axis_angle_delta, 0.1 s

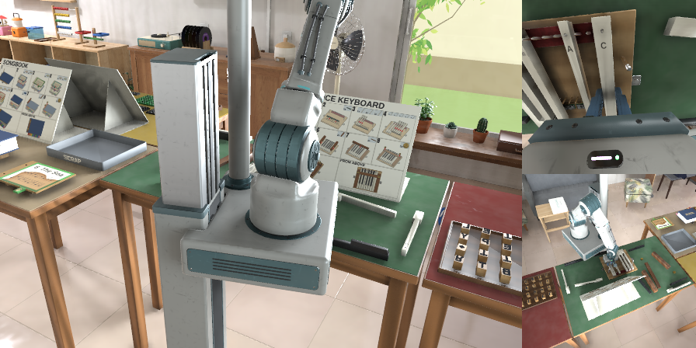R 15 357 829, -3 -13 -99, 96 -28 0, 22. Base. Camera 173 -821 1431, -18 89 -43, 98 21 2

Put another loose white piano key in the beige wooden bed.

position: 0.0 0.0 0.0; rotation: 0.43 -0.90 0.00 0.5; gripper: 3.7
